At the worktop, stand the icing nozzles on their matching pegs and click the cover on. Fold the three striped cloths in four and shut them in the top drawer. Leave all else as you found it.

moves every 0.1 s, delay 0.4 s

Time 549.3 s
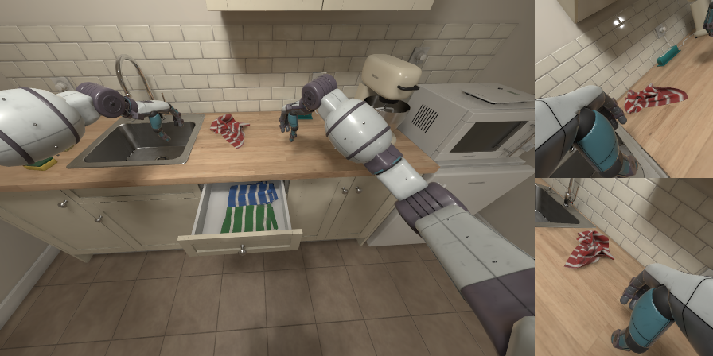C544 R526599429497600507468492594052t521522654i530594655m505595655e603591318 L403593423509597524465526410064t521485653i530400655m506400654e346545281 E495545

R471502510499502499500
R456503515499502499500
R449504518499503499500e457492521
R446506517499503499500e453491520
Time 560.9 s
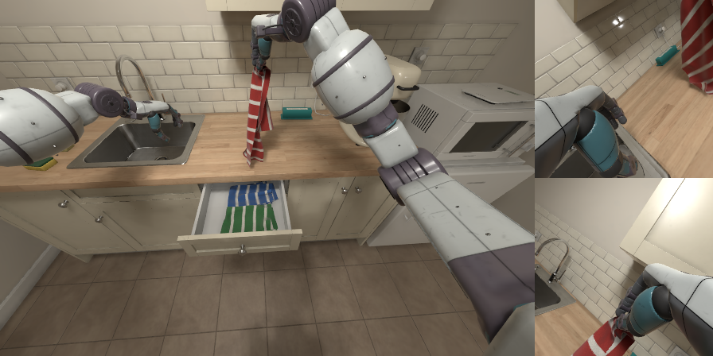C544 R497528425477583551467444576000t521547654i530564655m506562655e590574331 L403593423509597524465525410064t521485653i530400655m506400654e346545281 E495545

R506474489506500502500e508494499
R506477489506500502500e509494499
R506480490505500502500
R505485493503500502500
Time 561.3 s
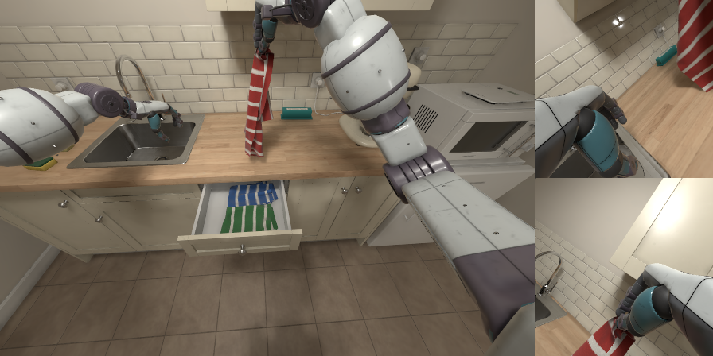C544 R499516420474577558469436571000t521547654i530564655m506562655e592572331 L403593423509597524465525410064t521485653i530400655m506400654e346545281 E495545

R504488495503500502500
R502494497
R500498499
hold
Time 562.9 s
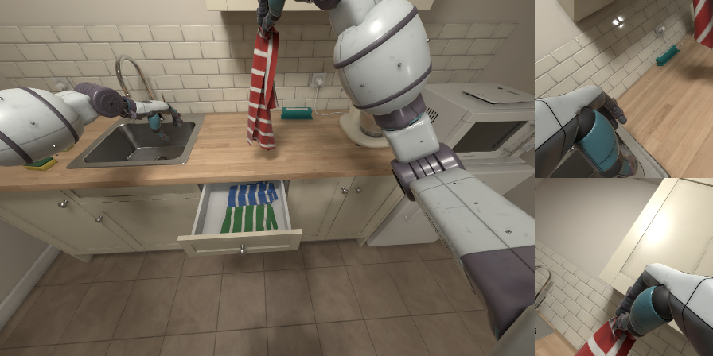C544 R502505415471571565472429565000t521547654i530564655m506562655e595570331 L403593423509597524465525410064t521485653i530400655m506400654e346545281 E495545

hold
hold
hold
hold
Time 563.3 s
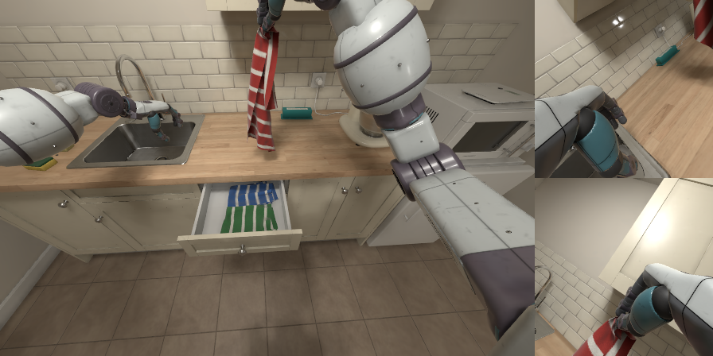C544 R502505415471571565472429565000t521547654i530564655m506562655e595570331 L403593423509597524465525410064t521485653i530400655m506400654e346545281 E495545

hold
hold
hold
hold
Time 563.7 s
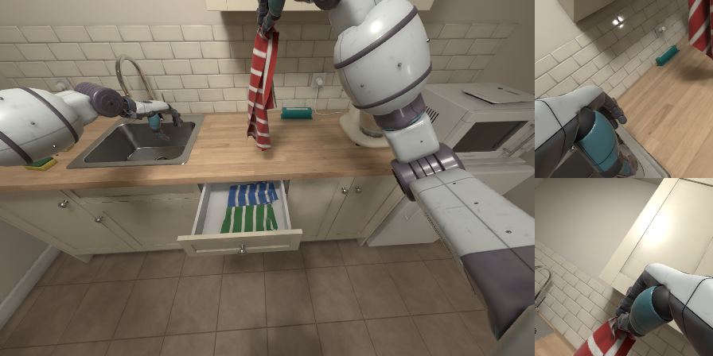C544 R502505415471571565472429565000t521547654i530564655m506562655e595570331 L403593423509597524465525410064t521485653i530400655m506400654e346545281 E495545

hold
hold
hold
hold
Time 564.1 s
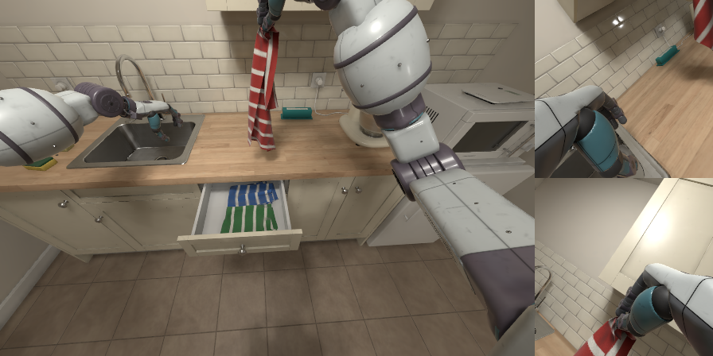C544 R502505415471571565472429565000t521547654i530564655m506562655e595570331 L403593423509597524465525410064t521485653i530400655m506400654e346545281 E495545

hold
hold
hold
hold
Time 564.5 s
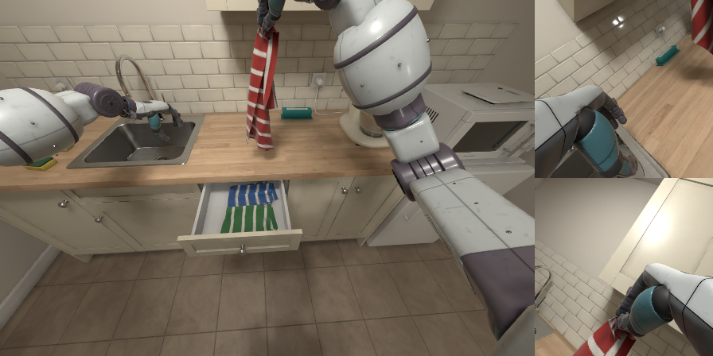C544 R502505415471571565472429565000t521547654i530564655m506562655e595570331 L403593423509597524465525410064t521485653i530400655m506400654e346545281 E495545

hold
hold
hold
hold
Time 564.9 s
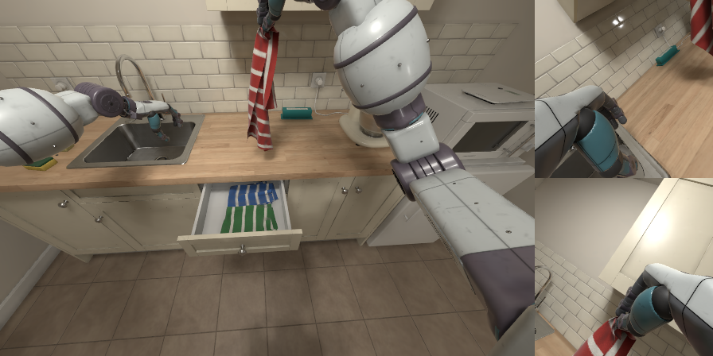C544 R502505415471571565472429565000t521547654i530564655m506562655e595570331 L403593423509597524465525410064t521485653i530400655m506400654e346545281 E495545

hold
hold
hold
hold
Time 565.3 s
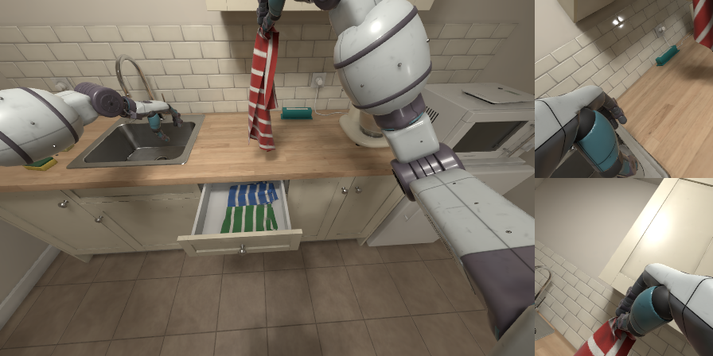C544 R502505415471571565472429565000t521547654i530564655m506562655e595570331 L403593423509597524465525410064t521485653i530400655m506400654e346545281 E495545

hold
hold
hold
hold
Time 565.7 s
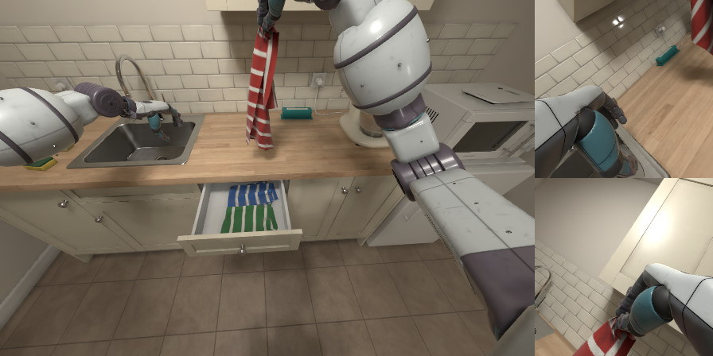C544 R502505415471571565472429565000t521547654i530564655m506562655e595570331 L403593423509597524465525410064t521485653i530400655m506400654e346545281 E495545

hold
hold
hold
hold
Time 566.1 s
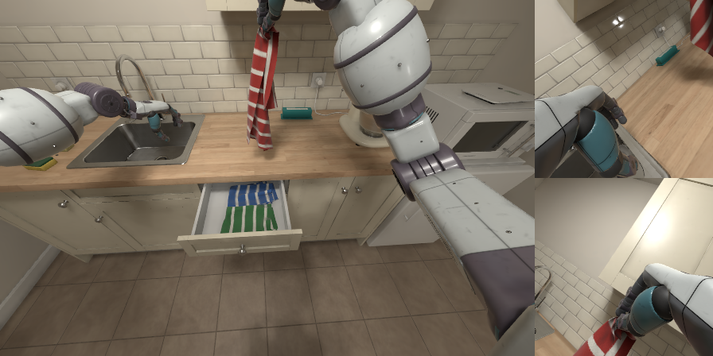C544 R502505415471571565472429565000t521547654i530564655m506562655e595570331 L403593423509597524465525410064t521485653i530400655m506400654e346545281 E495545

hold
hold
hold
hold
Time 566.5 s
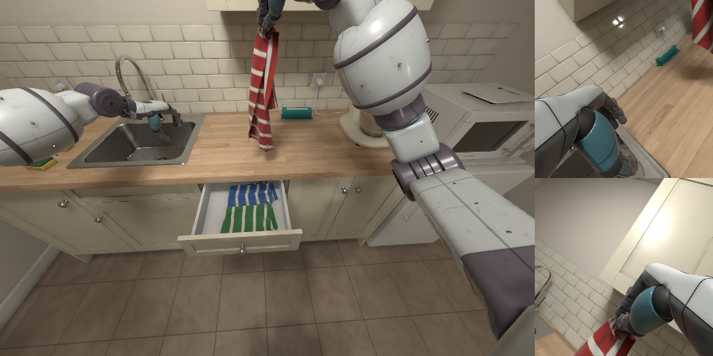C544 R502505415471571565472429565000t521547654i530564655m506562655e595570331 L403593423509597524465525410064t521485653i530400655m506400654e346545281 E495545

hold
hold
hold
hold
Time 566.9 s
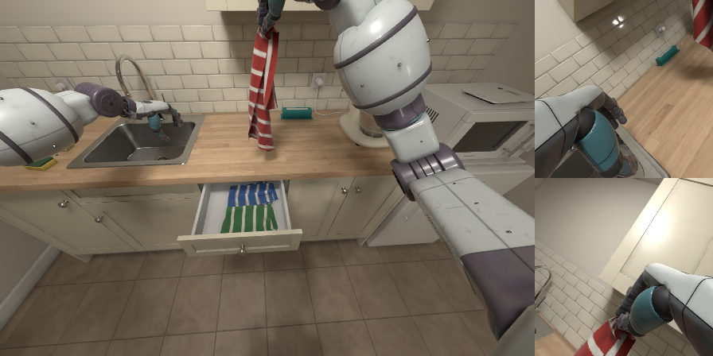C544 R502505415471571565472429565000t521547654i530564655m506562655e595570331 L403593423509597524465525410064t521485653i530400655m506400654e346545281 E495545

hold
hold
hold
hold
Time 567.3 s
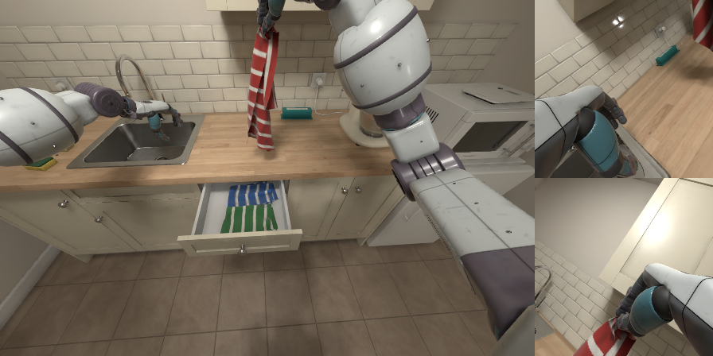C544 R502505415471571565472429565000t521547654i530564655m506562655e595570331 L403593423509597524465525410064t521485653i530400655m506400654e346545281 E495545

hold
hold
hold
hold
hold
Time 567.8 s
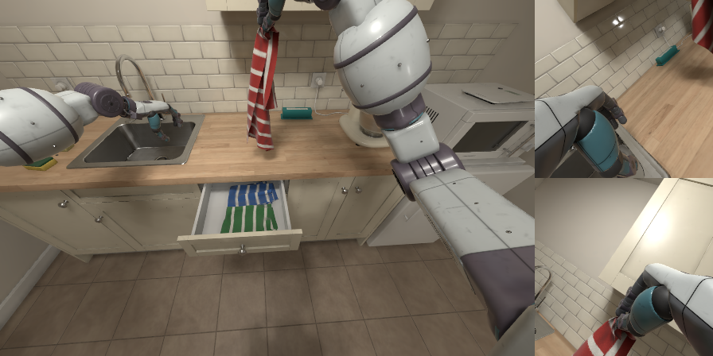C544 R502505415471571565472429565000t521547654i530564655m506562655e595570331 L403593423509597524465525410064t521485653i530400655m506400654e346545281 E495545

hold
hold
hold
hold
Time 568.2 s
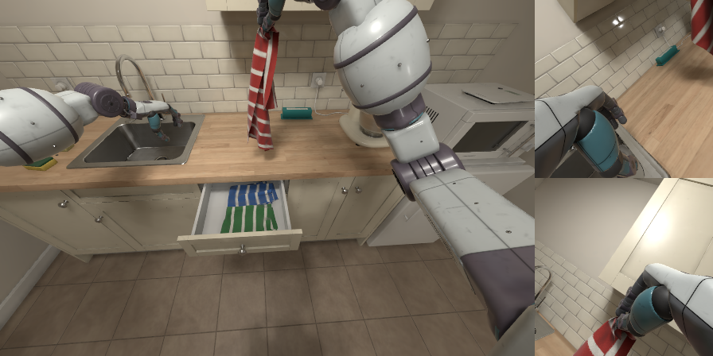C544 R502505415471571565472429565000t521547654i530564655m506562655e595570331 L403593423509597524465525410064t521485653i530400655m506400654e346545281 E495545

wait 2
L501499496501498497500t500498500i500502500m500501500
L503498492502495494500t500495500i500505500m500505500
L505497487503492491500t500491500m500508500
L507495484504490488500t500495500i500505500m500504500
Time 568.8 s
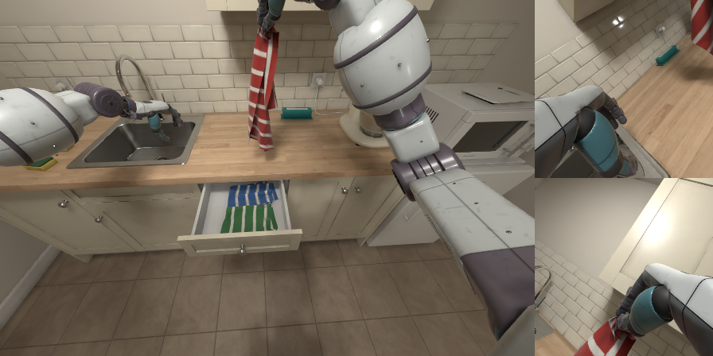C544 R502505415471571565472429565000t521547654i530564655m506562655e595570331 L403593423509597524465525410064t521485653i530400655m506400654e346545281 E495545

L509496483504489487500t500496500i500505500m500504500
R500500500 L510497484504489487500t500497500i500505500m500503500
L512497485504489487500t500497500e492507482
L514498485504489487500t500498500m500500501
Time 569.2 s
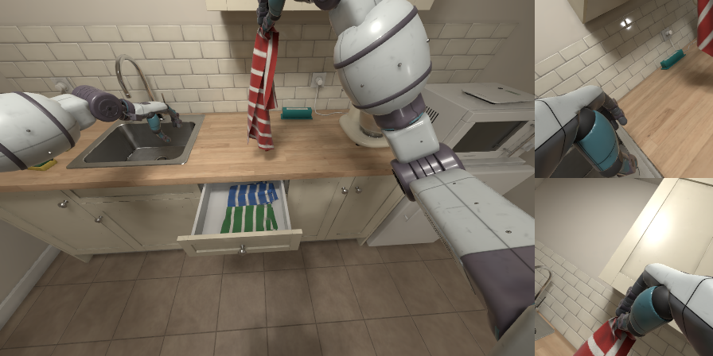C544 R502505415471571565472429565000t521547654i530564655m506562655e595570330 L405592420514595527473530408056t521480653i530404655m506404654e344545277 E495545

L515498485504489487500t500494499i500504499m500502500
L516499485504490487500t500501500i500501500m500499500
L516499486504490487500t500496500i500503500m500502500
L517500487503489488500t500502500i500498500m500500501
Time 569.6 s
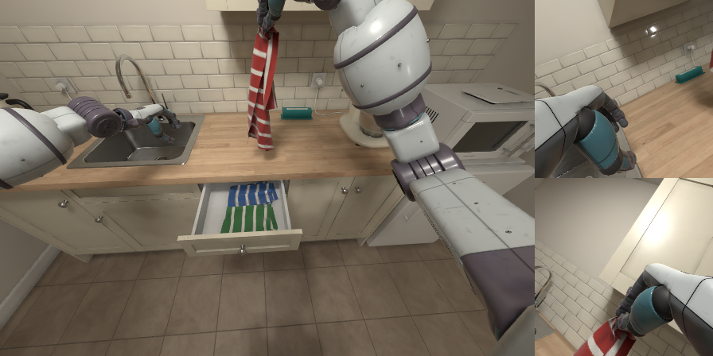C544 R502505415471571565472429565000t521547654i530564655m506562655e595570331 L410590412528589536498538408046t521475653i530409655m506409654e339549266 E495545

L518500487504489488500t500501500m500501500
L519500487504489487500i500498500
L519501488504489487500e504520497
L520501488504489487500e506520500
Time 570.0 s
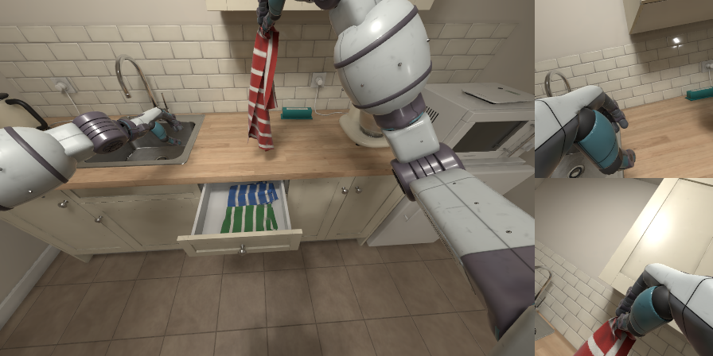C544 R502505415471571565472429565000t521547654i530564655m506562655e595570331 L416589407537582545517541411043t521474653i530411654m506409654e338555262 E495545

L521502489504489487500
L522503489504489487500
L523503490504489488500
L525503490504489488500
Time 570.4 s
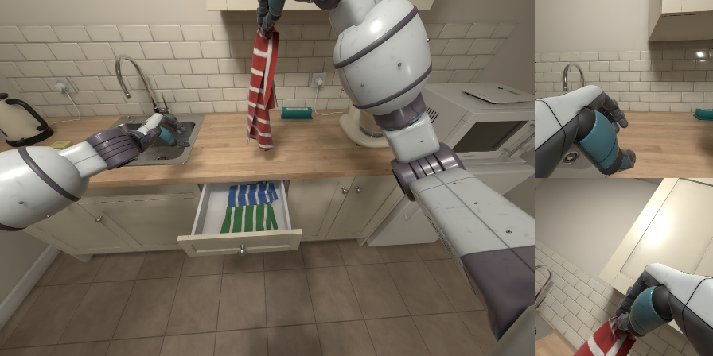C544 R502505415471571565472429565000t521547654i530564655m506562655e596570331 L425588401543570557541540418044t521474653i530410654m506410654e339566260 E495545

L527504490503489487500e517530514
L528505490503489487500e521531516
L530505491504489488500e526535518
L532504492504488488500e531538520
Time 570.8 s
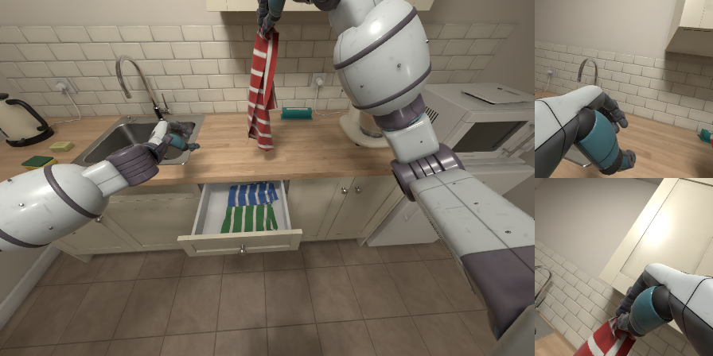C544 R502505416471571565472429565000t521547654i530564655m506562655e596570331 L434589397545558567561535429044t521474653i530410654m506410654e344578262 E495545

L535506492503488488500e536540522
L536506493503489487500e540540522
L537507493504489487500e544540522
L537508493504489488500e548539521
